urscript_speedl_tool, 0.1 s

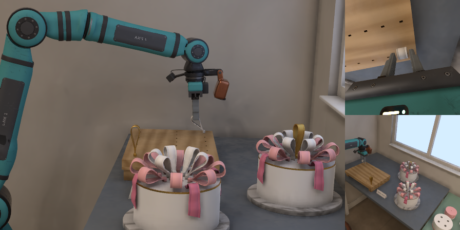R 91 395 1942, 6 100 0, 1 0 100, 33. Base. Camera 521, 1 20 98, 100 -3 0

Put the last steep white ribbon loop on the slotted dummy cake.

speedl(in_tool([0.004, -0.001, 0.009, 0.00, 0.00, 0.00]), a=5)
rq_move(178)
set_base([0.000, 0.000, 0.00])
